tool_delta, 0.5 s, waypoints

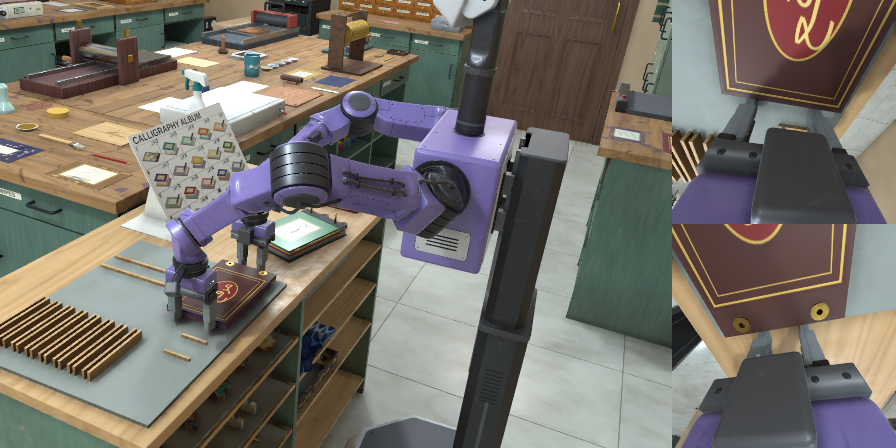R -141 786 1352, -1 100 -3, -93 0 37, 40. L -236 786 1111, 1 100 3, 93 0 -37, 71. Base. Camera 1614, 4 44 90, 100 -8 0

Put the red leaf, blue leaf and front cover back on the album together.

R502498460500503501499 L514499460500502500500
